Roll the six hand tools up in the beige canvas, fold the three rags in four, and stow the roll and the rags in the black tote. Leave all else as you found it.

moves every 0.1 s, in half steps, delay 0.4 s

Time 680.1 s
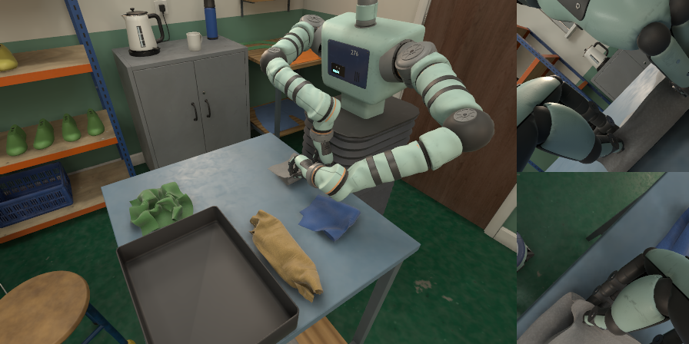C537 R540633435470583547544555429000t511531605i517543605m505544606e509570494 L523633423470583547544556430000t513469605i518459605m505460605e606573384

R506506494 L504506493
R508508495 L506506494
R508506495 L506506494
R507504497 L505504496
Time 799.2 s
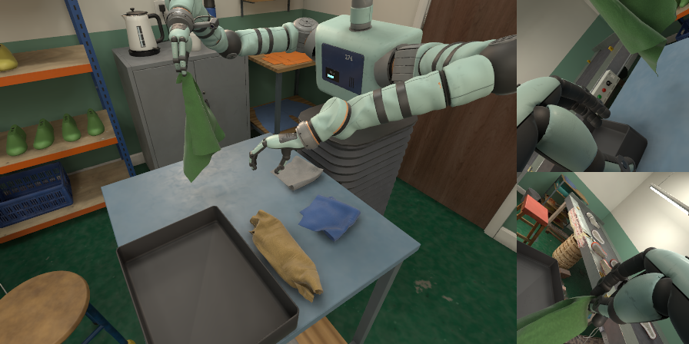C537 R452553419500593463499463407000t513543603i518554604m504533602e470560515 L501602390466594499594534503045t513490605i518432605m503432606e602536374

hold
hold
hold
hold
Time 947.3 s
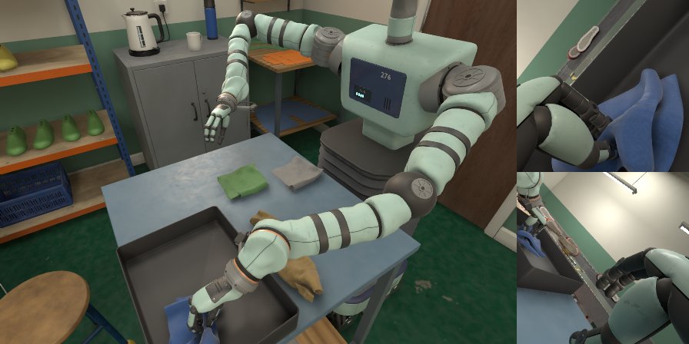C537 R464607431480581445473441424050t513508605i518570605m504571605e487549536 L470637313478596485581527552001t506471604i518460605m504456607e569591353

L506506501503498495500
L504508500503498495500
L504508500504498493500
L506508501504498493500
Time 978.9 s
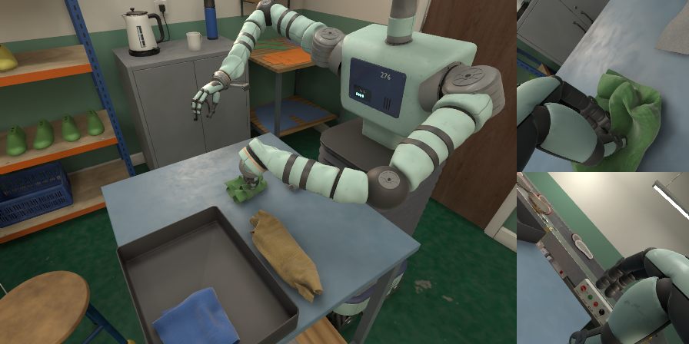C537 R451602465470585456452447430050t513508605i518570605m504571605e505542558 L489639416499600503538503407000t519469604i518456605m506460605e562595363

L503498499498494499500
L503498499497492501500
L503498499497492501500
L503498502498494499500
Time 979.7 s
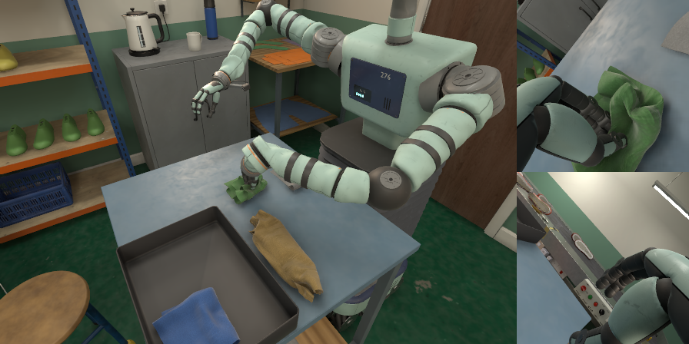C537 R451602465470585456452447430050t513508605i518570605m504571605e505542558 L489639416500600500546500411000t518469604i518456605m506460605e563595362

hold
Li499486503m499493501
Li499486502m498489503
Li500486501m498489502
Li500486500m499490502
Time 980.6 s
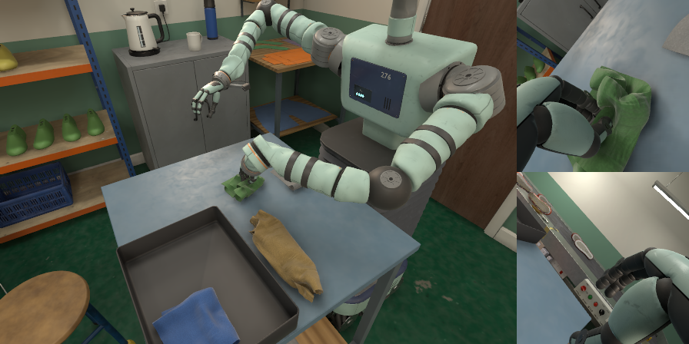C537 R452602465470585456452447430050t513508605i518570605m504571605e505542558 L489639416500600500547500412000t517449595i517432608m504443607e563595362

Lm500489500
Lm500489500
Lm500489499
Lm500489499
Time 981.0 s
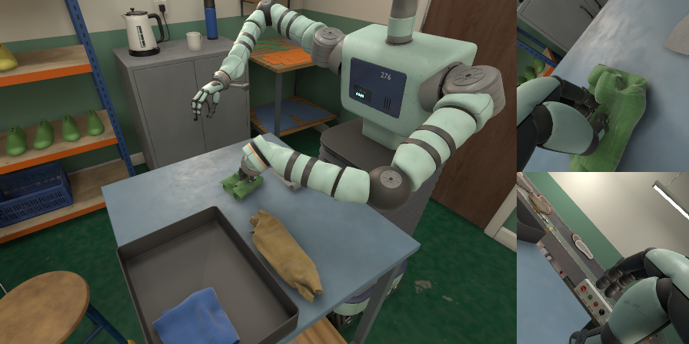C537 R451602465470585456452447430050t513508605i518570605m504571605e505542558 L489638416500600500547500412008t517445593i518416606m504434608e563595362

Lm500489498
L503498499
hold
hold
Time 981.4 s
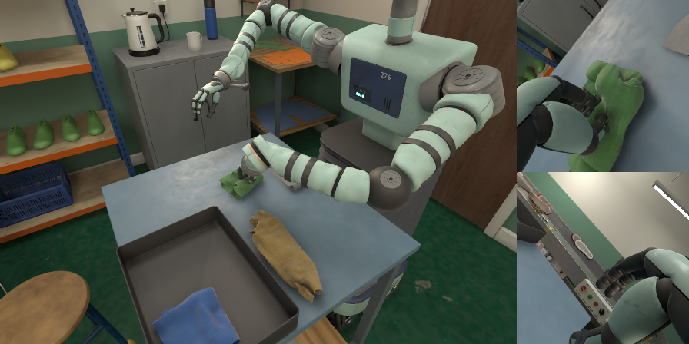C537 R451602465470585456452447430050t513508605i518570605m504571605e505542558 L489639416500600500547500412013t517445593i518416606m504422607e563595362

hold
L504488498500498500500e498490496
L504480498500496500500e497486493
L504476498500496500500e499486494
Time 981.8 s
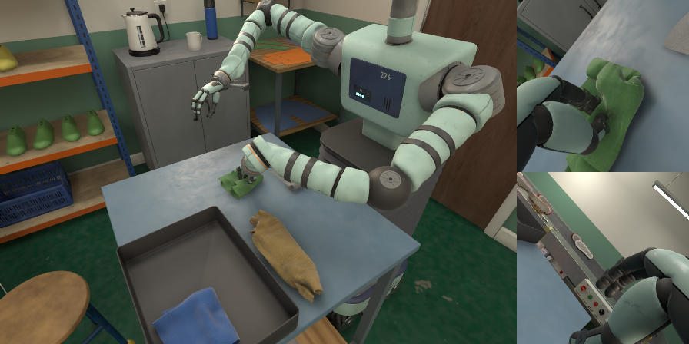C537 R451602465470585456452447430050t513508605i518570605m504571605e505542558 L489639416500600500547500412018t517445593i518416606m504413605e563595362

L504474498500494500500
L504470498500494500500i500497499
R503498499 L504472498502496501500
L504474498502496501500
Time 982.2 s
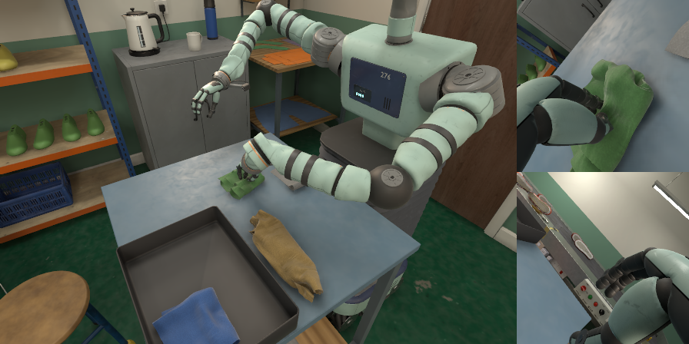C537 R451602465470585456452447430050t513508605i518570605m504571605e505542558 L489636416500600500548500413018t517445593i518416606m504413605e563593361

L503480499500496500500
L503488499
L503494499
hold
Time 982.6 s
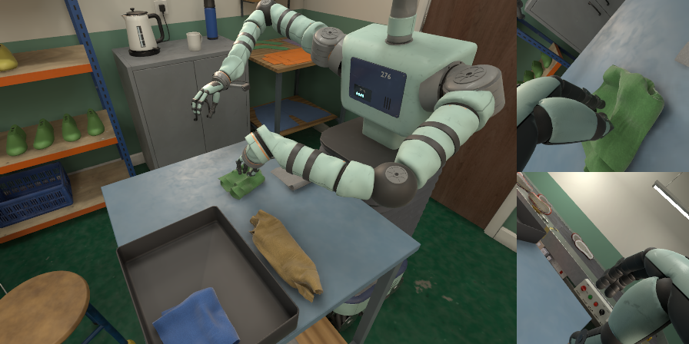C537 R451602465470585456452447430050t513508605i518570605m504571605e505542558 L489631415500600500552500414018t517445593i518415606m504413605e563590359

hold
L502494501500498500500t498516508i500500499m500503500
L502492504500496500500t496537512i500506500m500508500
L501492506500496500500i500509500m500512500
L501492506500496500500t498526504m500512500
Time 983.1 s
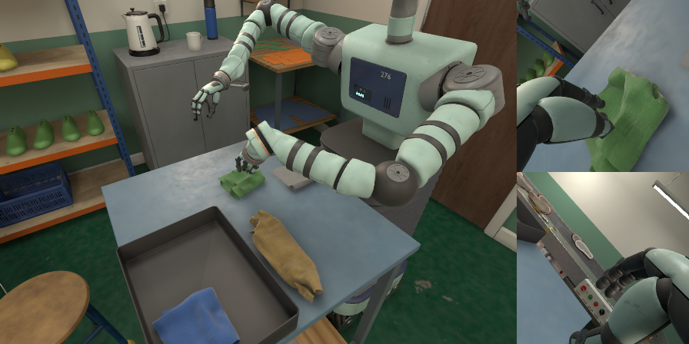C537 R451602465470585456452447430050t513508605i518570605m504571605e505542558 L489629415500600500553500415019t517445593i518415606m504413605e563589359

L501490506500494500500t499517501i500503498m500512500
L501490506t499508500i500505499m500512500
L501492503499496502500t499502500i500509500m500511500
L501492503499494502500t500498500i500511500m500505500
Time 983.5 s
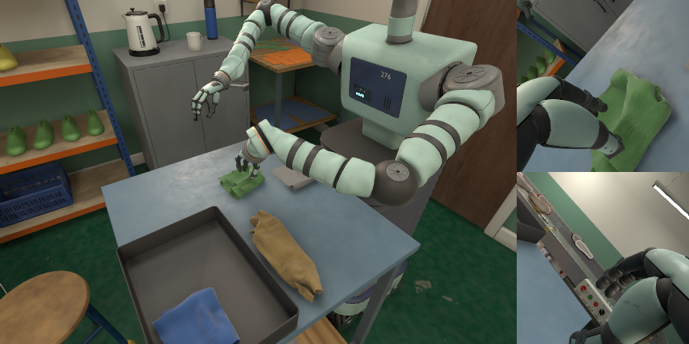C537 R451602465470585456452447430050t513508605i518570605m504571605e505542558 L489628416500600500555500416039t514473604i518422607m504421605e563588359

L501492506t500496500i500510500m500504500
L501492506502496501500i500505500
L501492506502496501500t500498499i500503499
L502492504500496500500t501489498i500508498m500504499
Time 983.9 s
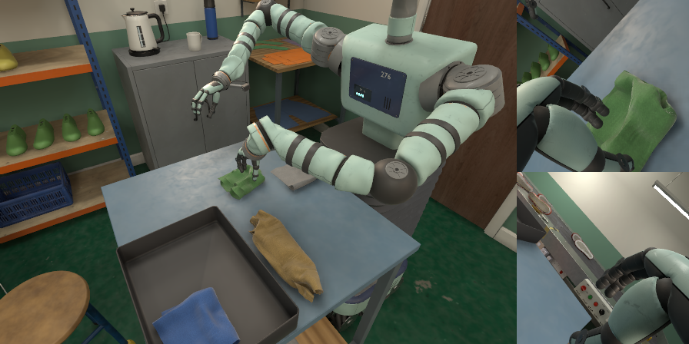C537 R451602465470585456452447430050t513508605i518570605m504571605e505542558 L489627417500600500558500418042t512487605i518430606m504436605e562587359

Lt500498500i500501500m499500500
Lm500499500
L503496499
Lt500502500i500498500
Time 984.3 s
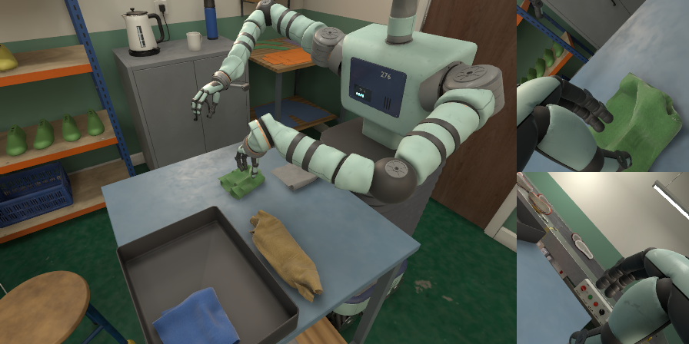C537 R451602465470585456452447430050t513508605i518570605m504571605e505542558 L488626419500600500561500421031t513483604i518440605m504440605e562587359

hold
hold
hold
L500502504500498500500t500503500i500497500m500497500
L496508510500496500500t500508500i500492500m500492500
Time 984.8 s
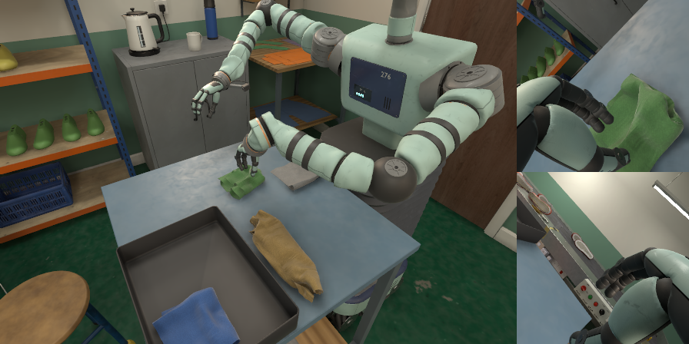C537 R451602465470585456452447430050t513508605i518570605m504571605e505542558 L488625419500600500561500421029t513481605i518440605m504439605e562587359

L494512513500494500500t500508500m500492500
L493514515500494500500i500495500
L495514516500494500500
L497514512500494500500
L497514508
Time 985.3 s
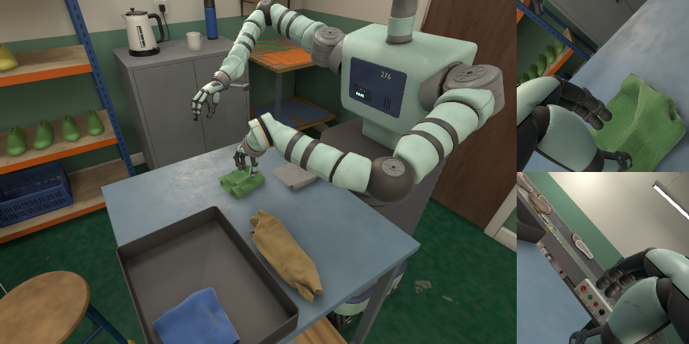C537 R451602465470585456452447430050t513508605i518570605m504571605e505542558 L487627420500600500563500422040t513486604i518434605m504434605e561587360

L499514506502498501500
L501516503
L502516501
L503516499
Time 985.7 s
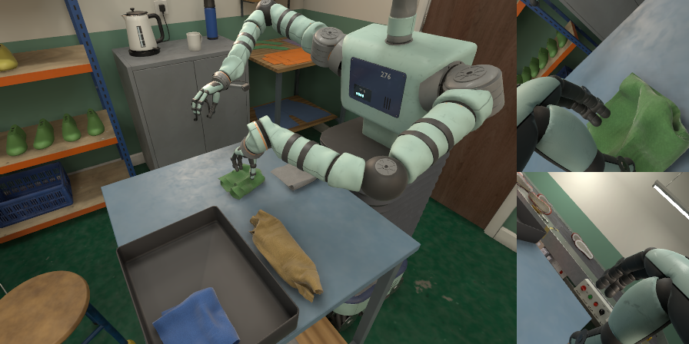C537 R451602465470585456452447430050t513508605i518570605m504571605e505542558 L485631423501600500566499425046t513490604i518431605m504431605e560589363

L503516499
L503516499
L503512499
L503506499
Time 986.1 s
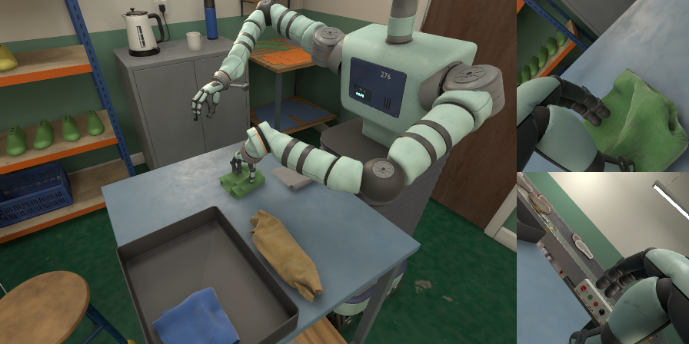C537 R451602465470585456452447430050t513508605i518570605m504571605e505542558 L485635424500600501567500426046t513490604i518431605m504431605e560591364

hold
hold
L503498499t500503500i500497500m500498500
Lt500508500i500492500m500491500
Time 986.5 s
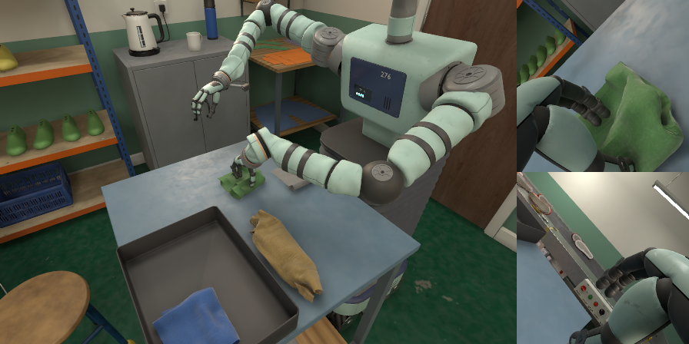C537 R451602465470585456452447430050t513508605i518570605m504571605e505542558 L485639424500600501567500426046t513490604i518431605m504431605e560593365

Lt500513500i500486500m499484500
Li500487499m499483500
Li500494500m500487500
Li500499500m500493499
Li500501500
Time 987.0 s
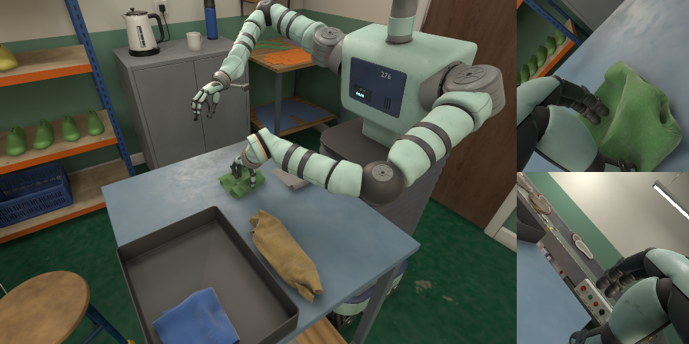C537 R451602465470585456452447430050t513508605i518570605m504571605e505542558 L485639424500600501567500426056t512495605i518426606m504426605e560594365

L502498501i500501500m500500499
L501498503i500501500m500502500
L501496503m500503501
L501496503m500503501
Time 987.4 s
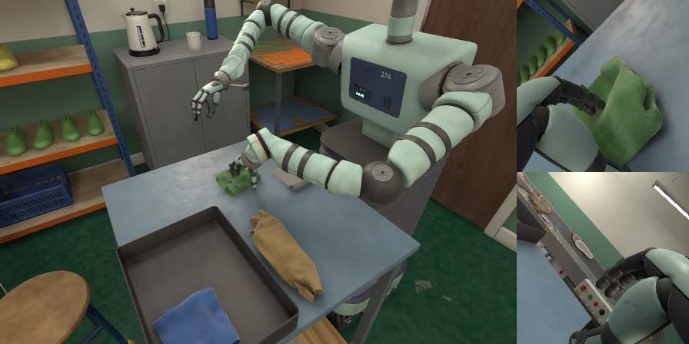C537 R451602465470585456452447430050t513508605i518570605m504571605e505542558 L485639424500600501567500426077t512504604i518417605m503411605e560594365

L499498502m500503501
L499498502m501503501
L501498503m501503501
L501498503
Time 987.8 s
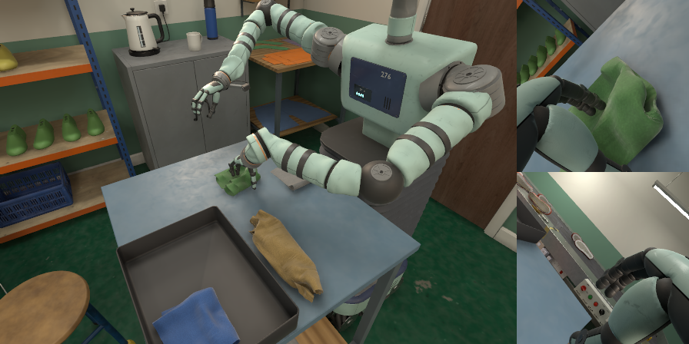C537 R451602465470585456452447430050t513508605i518570605m504571605e505542558 L485639424500600501567500426075t512504604i518418605m503414605e560594366

L501498503m500502500
L501498503
L501498503
L500498504
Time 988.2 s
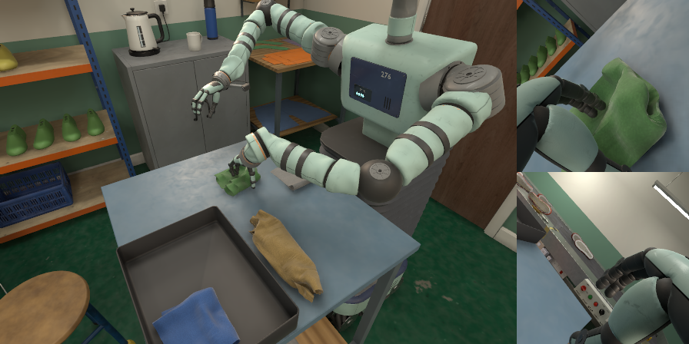C537 R451602465470585456452447430050t513508605i518570605m504571605e505542558 L484639425500600501567501426074t512504604i518418605m503417605e560594366

hold
L501498503
Lm500499500
Lm500498500
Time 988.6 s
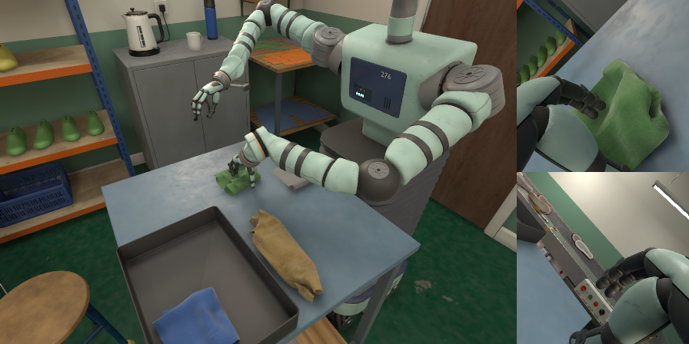C537 R451602465470585456452447430050t513508605i518570605m504571605e505542558 L483639426500600501567500426073t512504604i518418605m503419605e559594367

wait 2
Lm500498500
hold
Lm500498500
hold
L503496499
L503488499
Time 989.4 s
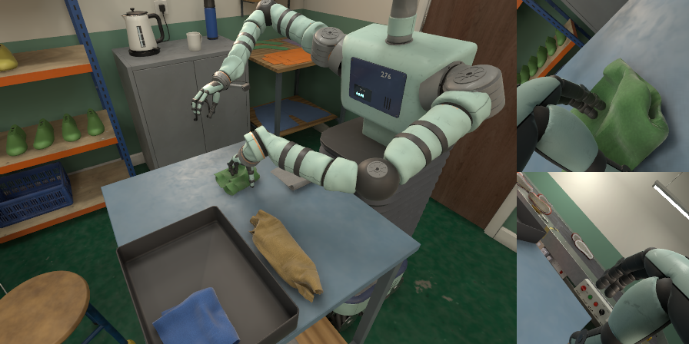C537 R451602465470585456452447430050t513508605i518570605m504571605e505542558 L483639426500600501567500426073t512504604i518418605m503418605e559593368

L503480499
L502472501
L502468501m500501500
L503470499
L503476499
L503486499
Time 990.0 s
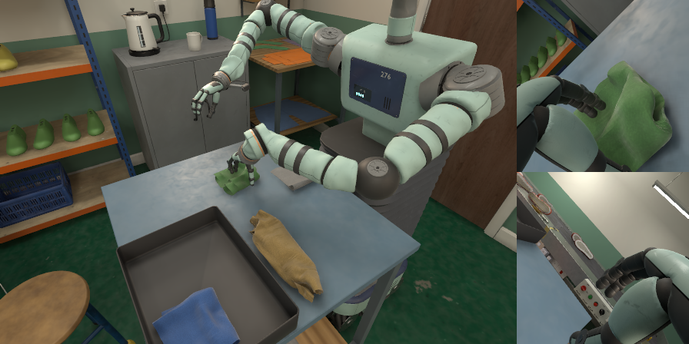C537 R451602465470585456452447430050t513508605i518570605m504571605e505542558 L483636426500600501567500426074t512504604i518418605m503417605e558592367

hold
hold
L504496493t500497500i500503500m500503500
L506494490501498503500t500491500i500508500m500509500
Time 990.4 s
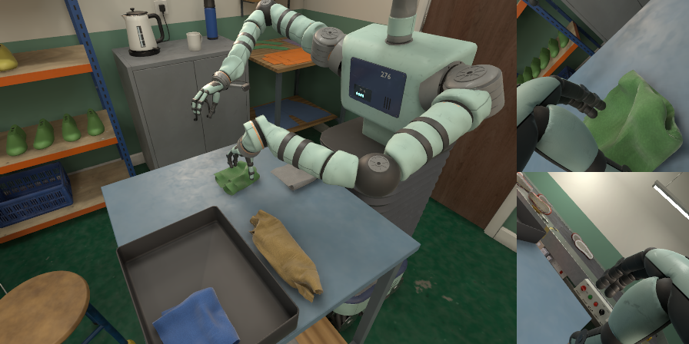C537 R451602465470585456452447430050t513508605i518570605m504571605e505542558 L483631426500600501567500426073t512504604i518418605m503418605e557589366

L507494488502498504500t500488500i500512500m500512500
L506496487503500502500t500488500i500512500m500512500
L506496487503500502500t500489500i500512500m500512500
L505494489t500489500i500510500m500510500
L505494489502500504500t500495500i500504500m500502500
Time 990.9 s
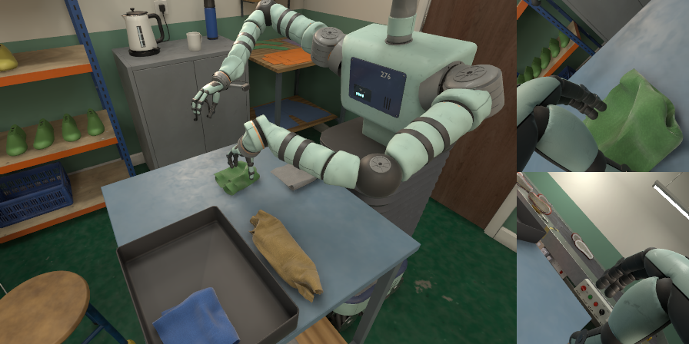C537 R451602465470585456452447430050t513508605i518570605m504571605e505542558 L483631425500600501567501426066t513500605i518422605m503421605e558589365

L506496490t500501500i500502500m500501500
L506496494502500501500t500498500i500502500m500502500
L504496498t501492499i500507499m500504500
Lt500498500i500501500m500502500
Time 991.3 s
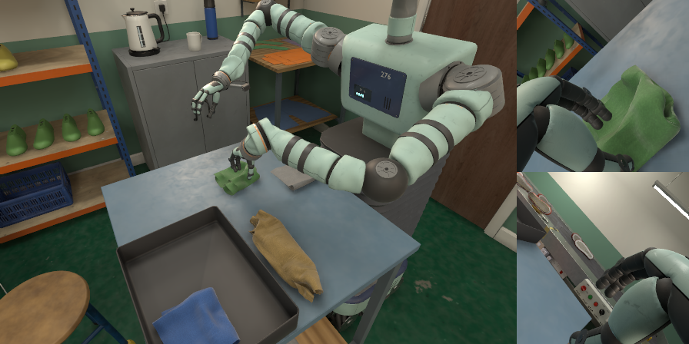C537 R451602465470585456452447430050t513508605i518570605m504571605e505542558 L484630422498600503567503426037t513486605i518437606m503437605e560590363

Lt500495499i500503499m500502499
Lt500501500i500497500m499500500
Lt500501500m500499500
Lm500499501
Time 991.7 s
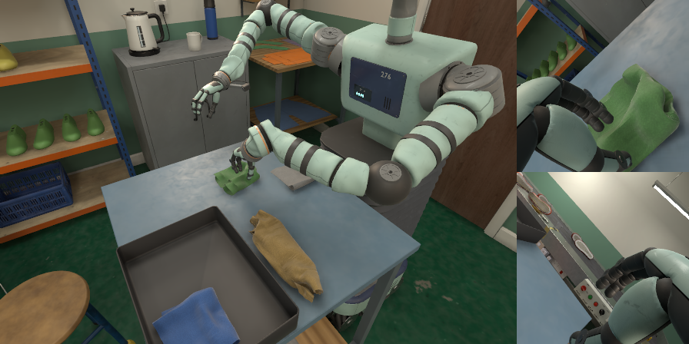C537 R451602465470585456452447430050t513508605i518570605m504571605e505542558 L484630421497600504567505426029t513482605i518441605m503439605e561591362

hold
L503498499
L503506499
L504514498
L505518496502500501500
L505520496
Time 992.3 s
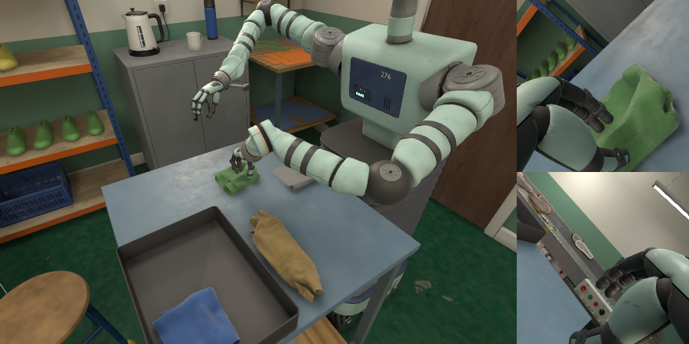C537 R451602465470585456452447430050t513508605i518570605m504571605e505542558 L484630421497600504567505426029t513481604i518440605m503439606e561591362

L504520498
L504520498501500503500
L504518498
L506514499
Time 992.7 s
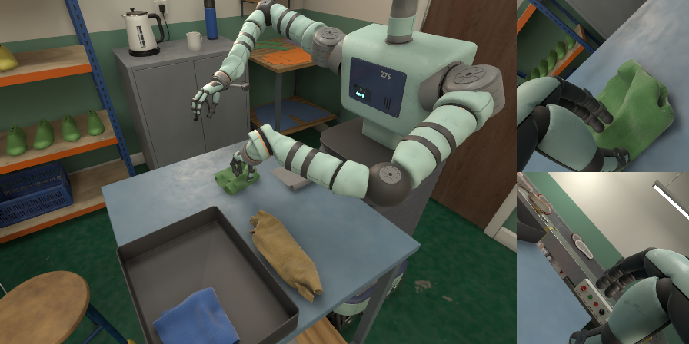C537 R451602465470585456452447430050t513508605i518570605m504571605e505542558 L485633421497600505567506426029t513481604i518440605m503439606e562593362

L506508499
hold
hold
Lm500501499
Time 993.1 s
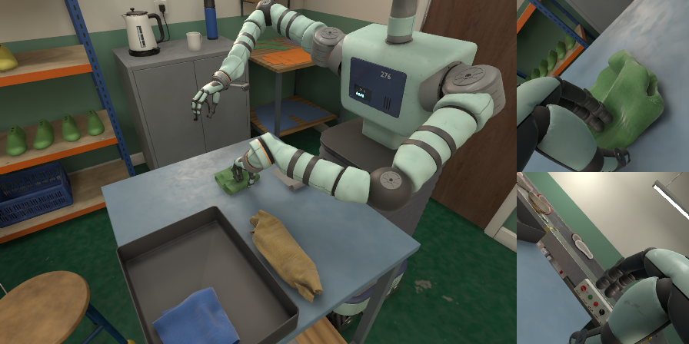C537 R451602465470585456452447430050t513508605i518570605m504571605e505542558 L485638420495600505567507426029t513481604i518440605m503439606e564596362

Lt500497500i500502500m500504499
L502500501t500496500i500504500m500505500
L501500503
L499500502t500496500i500504500m500504500
L499500502t500496500i500504500m500505500
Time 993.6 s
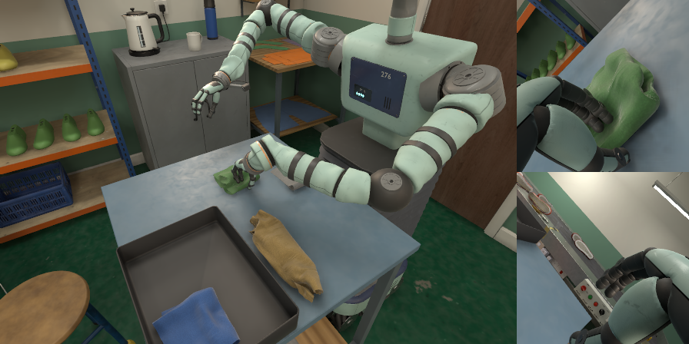C537 R451602465470585456452447430050t513508605i518570605m504571605e505542558 L485639420495600505567507426029t513481604i518440605m503439605e564596362

L501500503t500496500i500504500
L501500503t500496500i500504500m500504500
Lt500496500i500504500m500505500
L502500501t500496500i500505500
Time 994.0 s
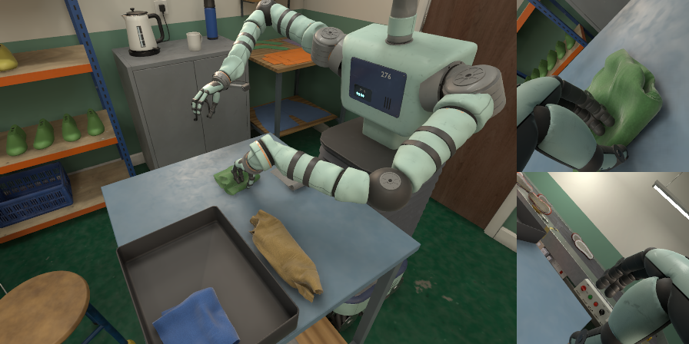C537 R451602465470585456452447430050t513508605i518570605m504571605e505542558 L485639421495600505567507426020t513477604i518444605m503444605e564596363

L501500503t500495500i500505500m500505500
Lt500494500i500505500m500505500
L499502502t500493499i500506499m500505500
Lt500492499i500506500m500505500
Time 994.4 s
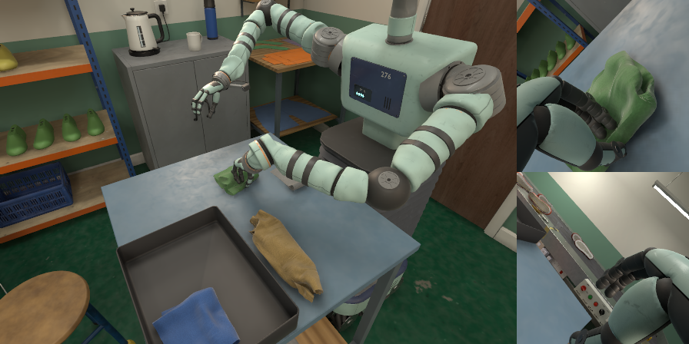C537 R451602465470585456452447430050t513508605i518570605m504571605e505542558 L484639421495600505567507426013t513474605i518448605m503448605e563596363

L502502501t500497499i500506499m500505500
L501502503i500507499m501500500
L499502502t500494498i500503499m501501499
L499502502t501483495i499508497m501504498
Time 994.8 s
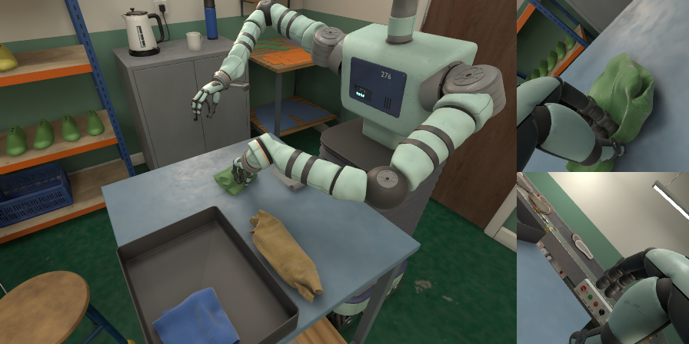C537 R452602465470585456452447430050t513508605i518570605m504571605e505542558 L484639422495600505567507426006t513472605i518453606m503453605e563596364

L501502503t502473490i498514493m500507497
L501502503t503469486i498518491m500508496
L501500503t503471486
L500500504
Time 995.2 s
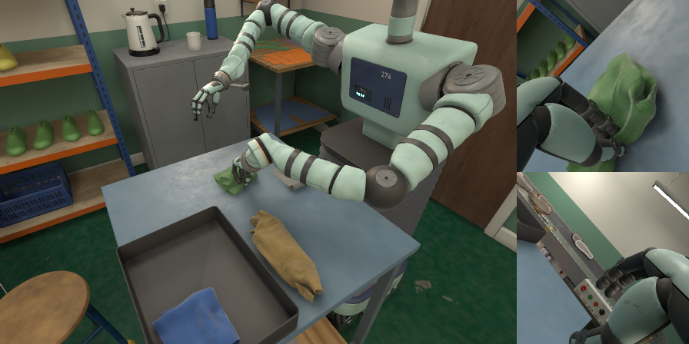C537 R451602465470585456452447430050t513508605i518570605m504571605e505542558 L483639422495600505567507426004t513472605i518457606m504455605e562596365

L501500503
Lm501507497
L503498499
hold
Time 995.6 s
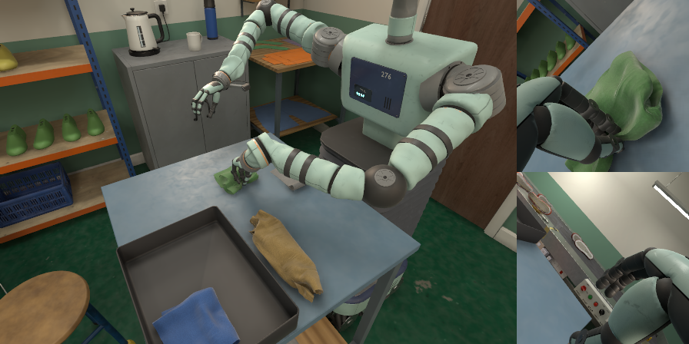C537 R451602465470585456452447430050t513508605i518570605m504571605e505542558 L483639423495600505567507426000t513469605i518457605m503457604e562596365

Lt503471486
Li498519491
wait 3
L502490501502498501500t503470486
L502480501503498502500
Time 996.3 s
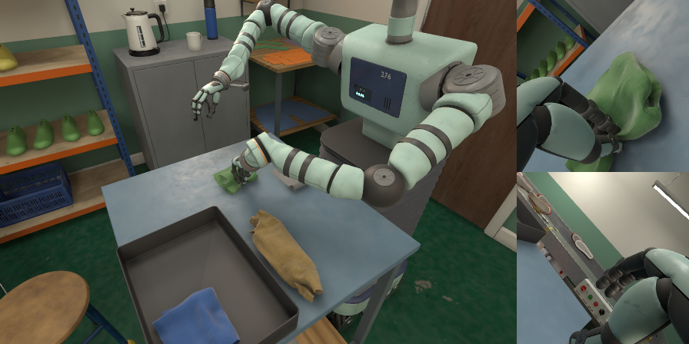C537 R451602465470585456452447430050t513508605i518570605m504571605e505542558 L483639423495600505567507426000t513469605i518457606m504458604e562596365

L502474501505500503500m500507497
L501470503i498519490
L501470503502500504500
L502472501504500505500i498520490
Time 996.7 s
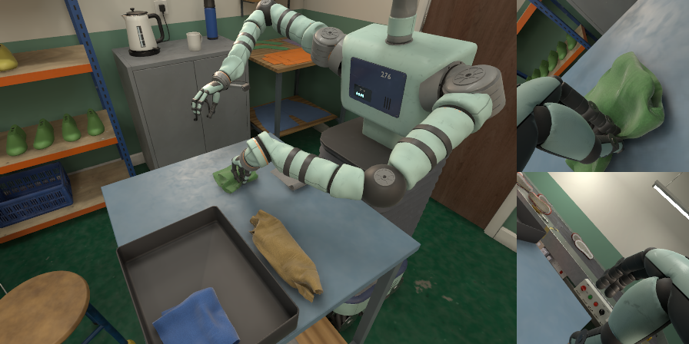C537 R451602465470585456452447430050t513508605i518570605m504571605e505542558 L482638423495600506568508427000t513469605i517457606m504458604e562596365

L502474501504500505500m502507496
L500478500
L502486501502500501500t503471486
hold
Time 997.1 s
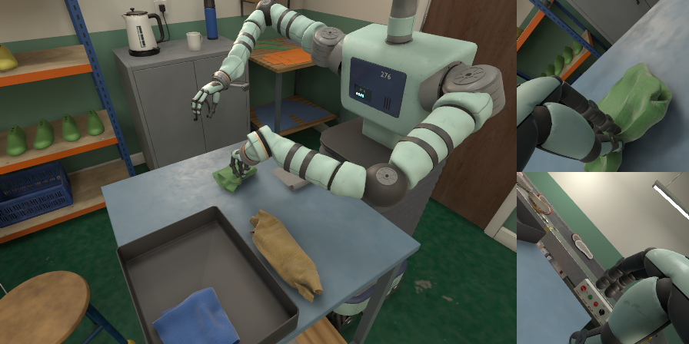C537 R451602465470585456452447430050t513508605i518570605m504571605e505542558 L482632424492599508567511427000t513468605i518457606m502459604e562594364

hold
hold
hold
hold
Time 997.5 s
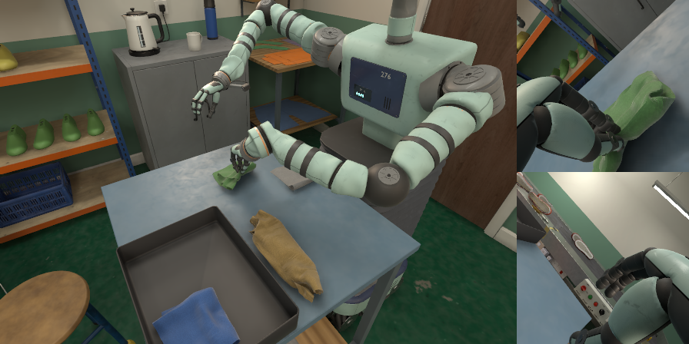C537 R451602465470585456452447430050t513508605i518570605m504571605e505542558 L482629424491599510567514427000t514468605i518456606m505459604e562593363

hold
hold
L502490501502500501500
L498482503503500502500
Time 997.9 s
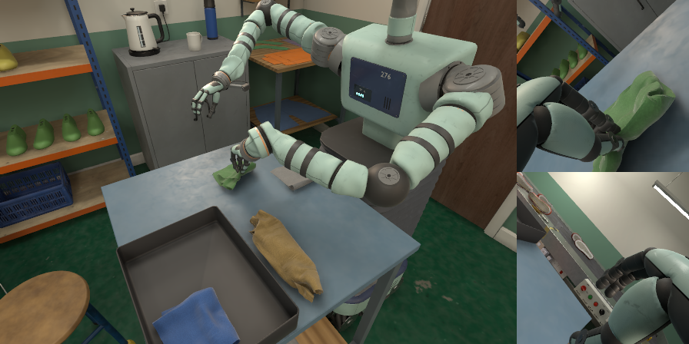C537 R451602465470585456452447430050t513508605i518570605m504571605e505542558 L482629424491599510567514427000t514468605i518456606m505459604e562593363

L497478505504498505500
L499476506504498505500
L499474506504498505500
L499472506504498505500
L499472506504498505500
L499474506507500504500
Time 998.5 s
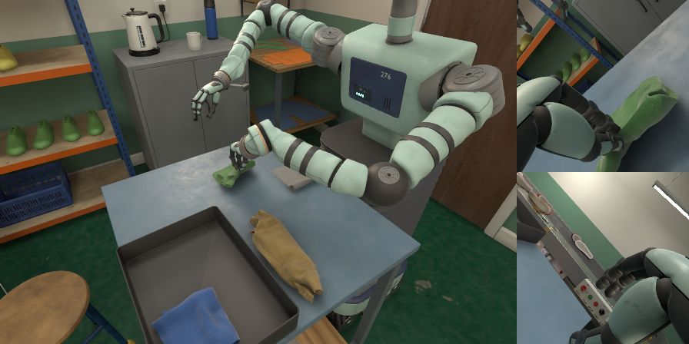C537 R451602465470585456452447430050t513508605i518570605m504571605e505542558 L481627425489599512567517428000t514468605i518456606m505459604e562593363

L497478505505500503500
L500482504503498502500
L501488503
hold
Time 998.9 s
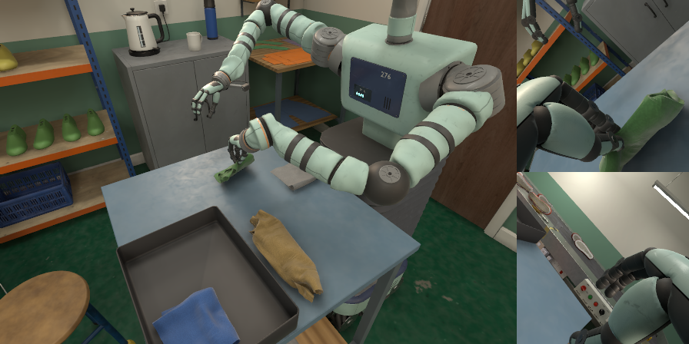C537 R451602465470585456452447430050t513508605i518570605m504571605e505542558 L480621427485598515568521429000t514468605i518456606m505459604e561592363

L503496499
hold
hold
L503496499
